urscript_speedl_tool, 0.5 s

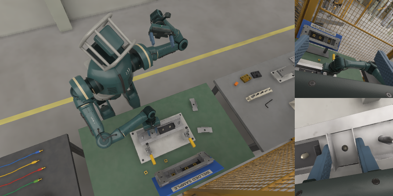R 72 1154 327, 14 93 -34, -93 0 -38, 39. L 110 706 697, 16 7 -98, -93 -31 -18, 110. Base. Camera 2067, 3 89 46, 100 -3 0

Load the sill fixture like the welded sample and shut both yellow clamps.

speedl(in_tool([-0.012, 0.000, 0.021, 0.00, 0.05, 0.00]), a=5) # right
rq_move(187) # right
speedl(in_tool([0.000, 0.000, 0.000, 0.00, 0.00, 0.00]), a=5) # left
rq_move(0) # left
set_base([0.000, 0.000, 0.000])
